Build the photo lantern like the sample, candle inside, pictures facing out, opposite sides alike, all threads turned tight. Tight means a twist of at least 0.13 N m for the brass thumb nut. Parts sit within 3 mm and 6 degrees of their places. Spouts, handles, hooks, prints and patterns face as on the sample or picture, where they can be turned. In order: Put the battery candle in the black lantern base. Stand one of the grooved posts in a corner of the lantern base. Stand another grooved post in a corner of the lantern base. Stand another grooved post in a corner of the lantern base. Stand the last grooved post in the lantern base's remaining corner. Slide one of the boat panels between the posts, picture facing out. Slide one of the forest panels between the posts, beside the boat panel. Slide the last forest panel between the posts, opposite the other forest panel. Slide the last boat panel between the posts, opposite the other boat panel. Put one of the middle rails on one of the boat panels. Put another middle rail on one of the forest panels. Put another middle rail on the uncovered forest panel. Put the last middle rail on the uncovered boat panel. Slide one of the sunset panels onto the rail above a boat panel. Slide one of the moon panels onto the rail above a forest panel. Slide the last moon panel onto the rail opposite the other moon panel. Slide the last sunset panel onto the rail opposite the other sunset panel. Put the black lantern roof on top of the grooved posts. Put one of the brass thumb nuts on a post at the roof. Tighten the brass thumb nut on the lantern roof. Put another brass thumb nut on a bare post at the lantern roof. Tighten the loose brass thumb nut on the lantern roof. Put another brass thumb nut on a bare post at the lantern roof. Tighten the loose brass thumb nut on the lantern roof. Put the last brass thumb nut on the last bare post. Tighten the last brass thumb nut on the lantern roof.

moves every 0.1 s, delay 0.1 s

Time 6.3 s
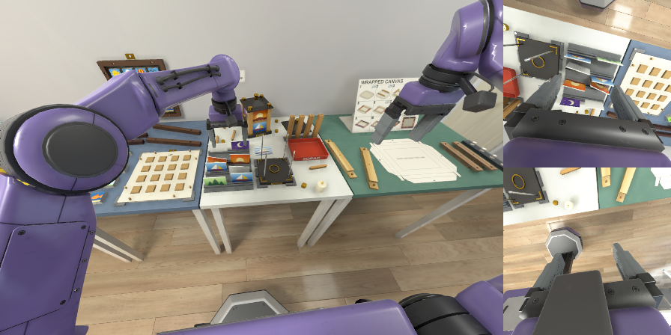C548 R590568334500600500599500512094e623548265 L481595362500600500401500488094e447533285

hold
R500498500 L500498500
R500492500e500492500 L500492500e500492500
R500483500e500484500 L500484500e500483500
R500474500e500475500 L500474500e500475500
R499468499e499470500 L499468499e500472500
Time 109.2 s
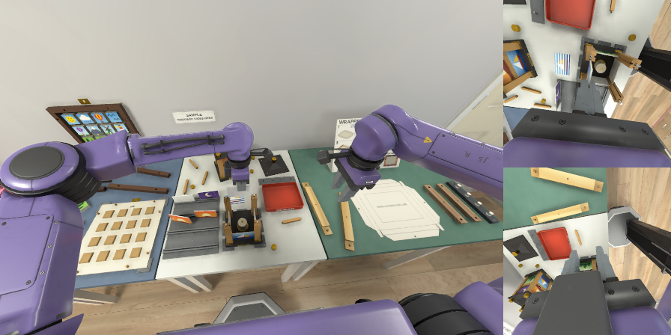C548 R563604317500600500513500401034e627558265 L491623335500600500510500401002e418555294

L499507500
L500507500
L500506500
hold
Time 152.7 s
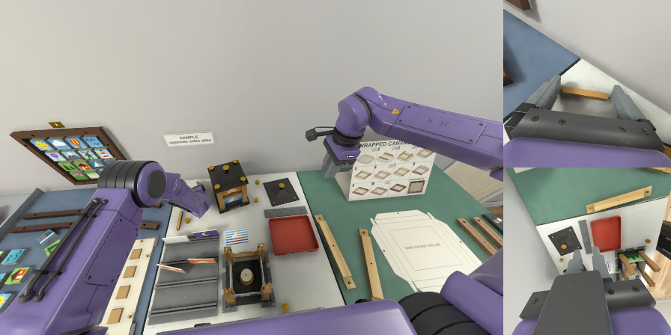C548 R560604337500600500509500400022e618548276 L420673370450553568581500559094e441567299

L501498499474500481500
L502497500476500482500
L504496500476501482500
L504495499473501480500
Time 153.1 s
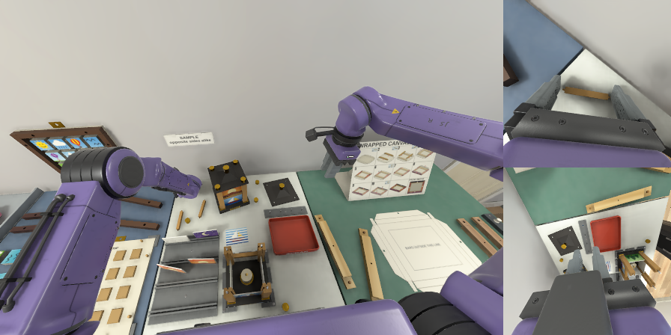C548 R560604337500600500509500400022e618548276 L420672370464580548580501560094e434558298

L502494497470501478500
L500491492470501478500
L501489487473501479500
L503488482480501484500
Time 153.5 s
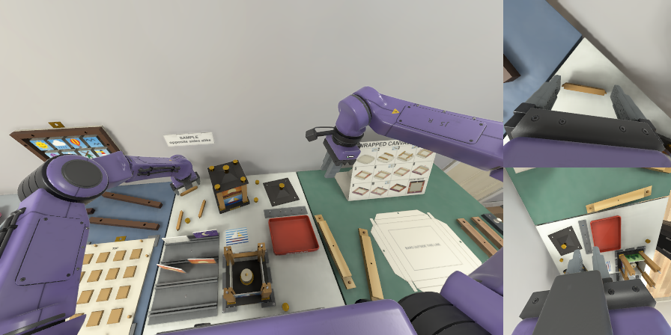C548 R560604337500600500509500400022e618548276 L421670370485597519580501559094e414565295

L504489480487500490500
L503492482493500495500
L501494486
L500497492
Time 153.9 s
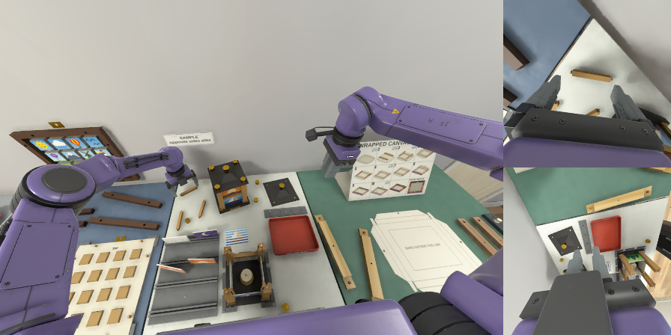C548 R560604337500600500509500400022e618548276 L422666363500600501581500559094e408567293

hold
hold
hold
hold
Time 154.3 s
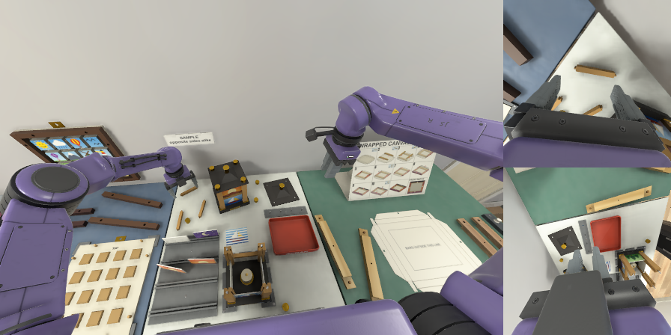C548 R560604337500600500509500400022e618548276 L422665362500600500581500559094e407566292

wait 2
L501500500500496500500
L501500501500490500460
L503499503500479500460
L504499505500469500460
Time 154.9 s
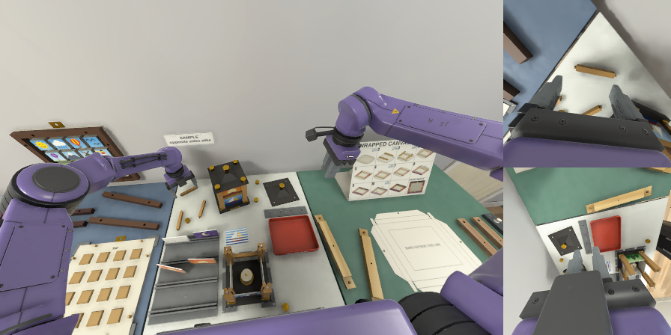C548 R560604337500600500509500400022e618548276 L422665362500600500578500562073e407566292

L506498507500459500473
L506498508500452500500
L507497509500449500500
L506498509500447500500
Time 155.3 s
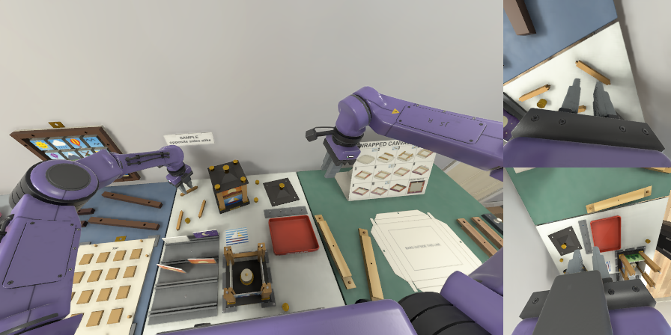C548 R560604337500600500509500400022e618548276 L424665364500600500545500589027e411565294

L507498509500447500500
L507498508500448500500
L507498508500452501500
L506498507500457500500
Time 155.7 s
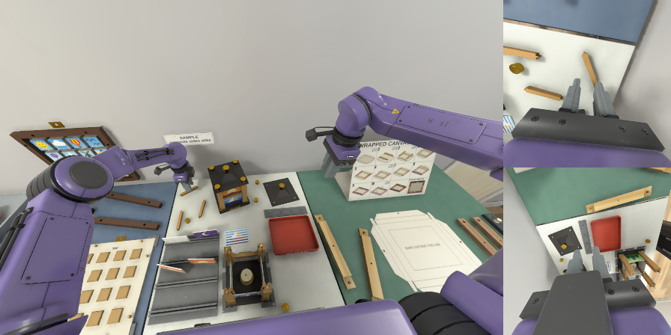C548 R560604337500600500509500400022e618548276 L426664367500600500484500599027e418565296

L504499505500467500500
L502499503500478500500
L501500501500489500500
hold
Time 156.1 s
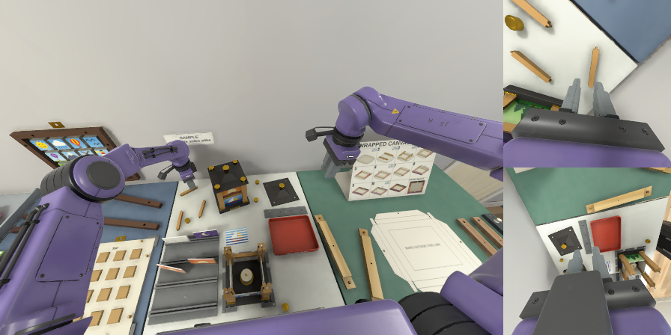C548 R560604337500600500509500400022e618548276 L428664369500600500445500583027e422565297

L500500500500499500500
hold
hold
L496503499e493504499
L491508498e493506499
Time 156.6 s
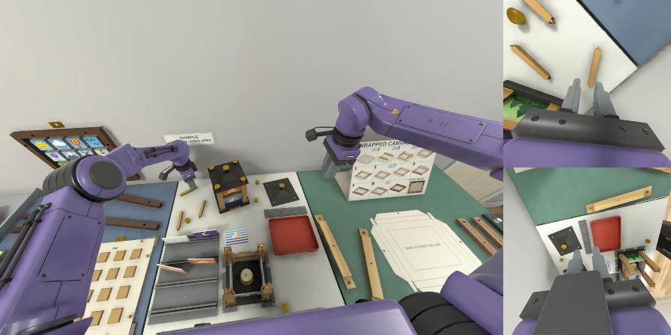C548 R560604337500600500509500400022e618548276 L428664369500600500441500581027e422565297

L486516496e490511499
L483521495e493514501
L485524496
L488522497
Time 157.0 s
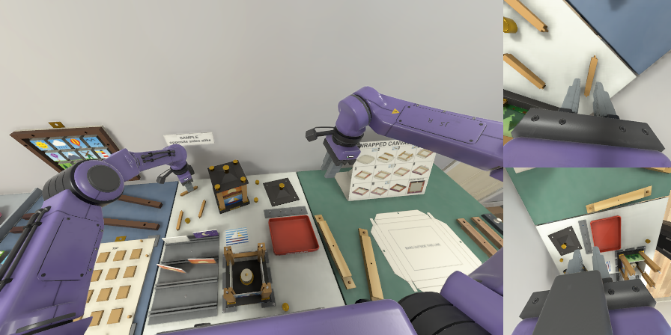C548 R560604337500600500509500400022e618548276 L423669368500600500441500581027e420568297

L494518498
L497512499
hold
hold
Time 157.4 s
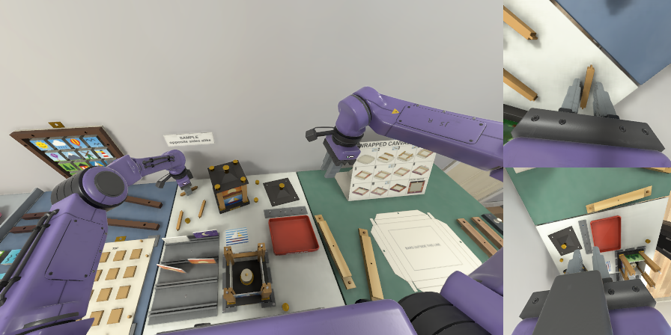C548 R560604337500600500509500400022e618548276 L421675367500600500441500581027e419573297

hold
L500500500500500500473
hold
hold
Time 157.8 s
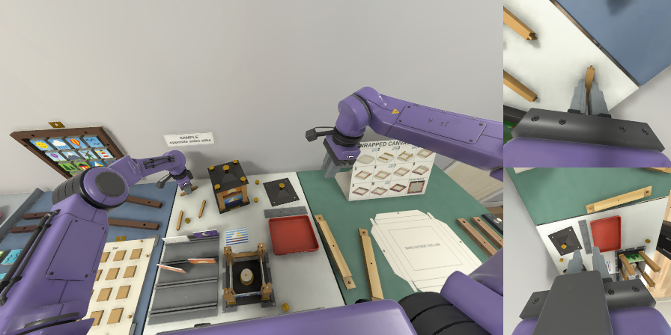C548 R560604337500600500509500400022e618548276 L421675367500600500441500581010e419573297

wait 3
L501495499
L502490497500502500500
L507481489500507500500
L514474479500514500500
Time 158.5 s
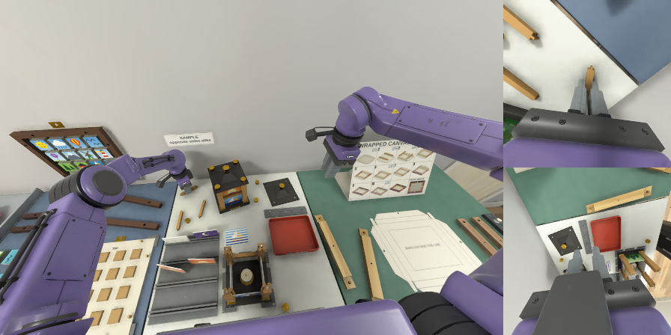C548 R560604337500600500509500400022e618548276 L422674366500600500442500582010e419572297

L523468466500522500500
L530465455499529500500
L536464446499535500500
L539465442499538500500
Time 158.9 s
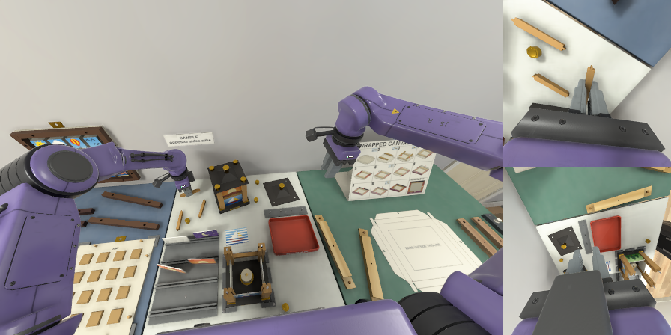C548 R560604337500600500509500400022e618548276 L429663355500600501465499594010e416556294

L540465440499540500500
L541466440499540500500e494457472
L541465440499540500500
L541466440499539500500
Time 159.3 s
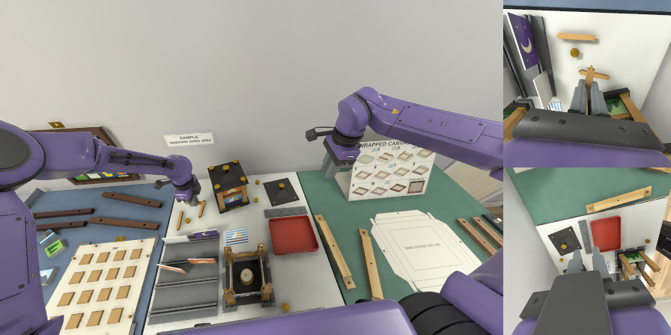C548 R560604337500600500509500400022e618548276 L443651335500600501511499599010e415538285

L540466440499539500500
L540466440499540500500
L541466440499540499500
L541467440499540499500
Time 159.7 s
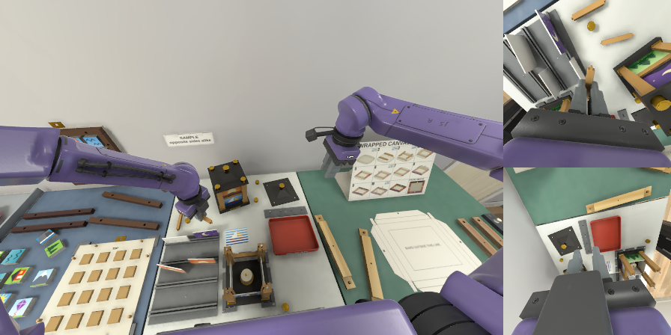C548 R560604337500600500509500400022e618548276 L456640315500600501554499584010e415526275

L541470439499540500500
L541473438499541500500
L541479439499541500500e503493491
L539486441499539500500e507496498
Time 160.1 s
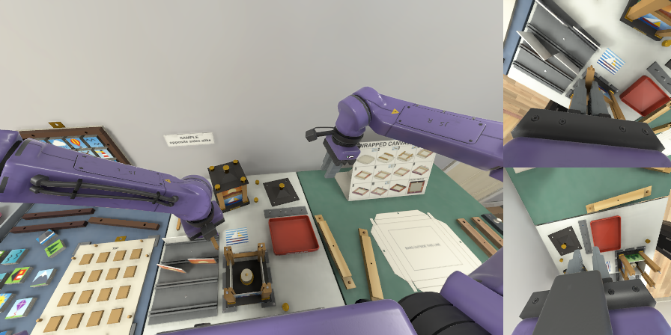C548 R560604337500600500509500400022e618548276 L470630295500600501587500550010e415519266

L533496451499533500500
L526505462499525499500
L517512476499516499500
L509515487
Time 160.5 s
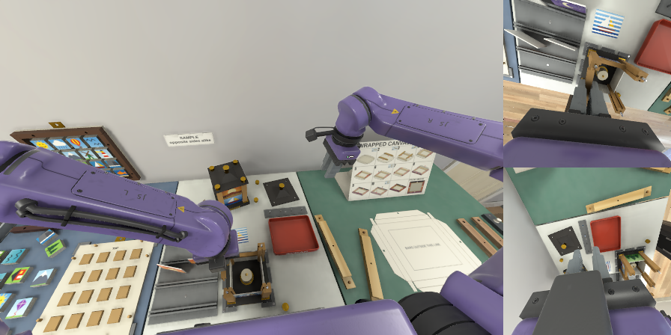C548 R560604337500600500509500400022e618548276 L481628279500600501599500515010e418518267

L503514495
L501510499500501500500
hold
hold
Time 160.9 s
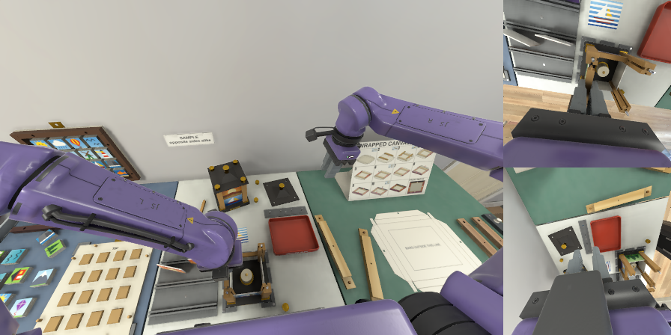C548 R560604337500600500509500400022e618548276 L483633276500600500599500511010e423519269

hold
L500500500
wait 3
L500501500498500500500
L500504499494500499500
L500506499492500499500
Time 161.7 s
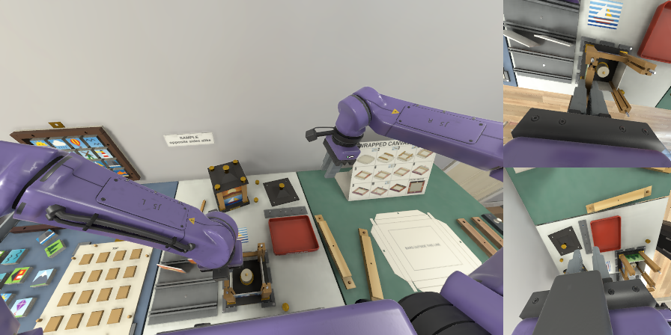C548 R560604337500600500509500400022e618548276 L483633276500600500599500510010e423519270

L500507500493500499500
L500506502
L499506502
L499506502
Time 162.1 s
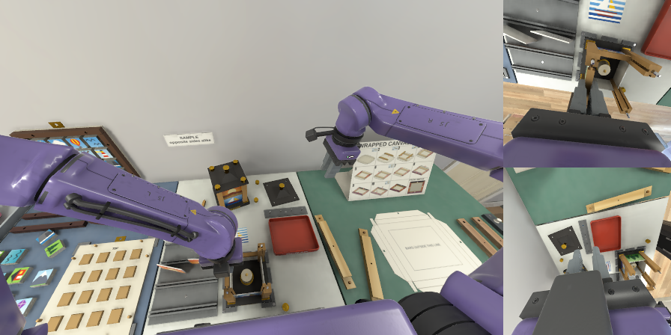C548 R560604337500600500509500400022e618548276 L483635276501600492599500510010e422523274

L500506501
L500505501
L500503500
hold
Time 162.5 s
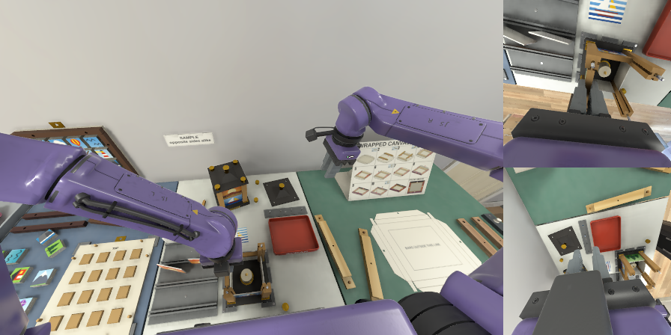C548 R560604337500600500509500400022e618548276 L483637277501600492599500510010e422524275

hold
hold
L500502500502500500500
L500506500504500500500
L500514499505500501500
